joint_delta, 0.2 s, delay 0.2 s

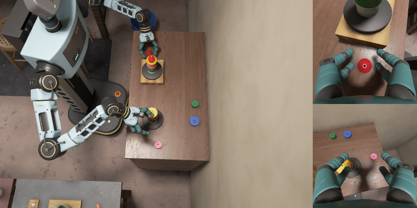R joints 39 65 -35 129 47 -80 139, 527 -271 200, 65 1 -76, 1 -100 0, 72, tips 19 -44 131, 19 44 131, -19 44 131, -19 -44 131. L joints -11 42 -2 120 67 -73 45, 414 197 28, 26 -55 -80, -90 -43 0, 51, tips 19 34 131, 19 -33 131, -19 -33 131, -19 33 131. Torso joints 737. Base. Camera 650 -550 1332, -9 32 -94, 97 24 -1

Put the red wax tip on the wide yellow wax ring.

R536454500311466507468499t500500500i500499500m500500500r500500500 L499500501500501500500502t500501500i500499500m500498500r500501500 B500500500
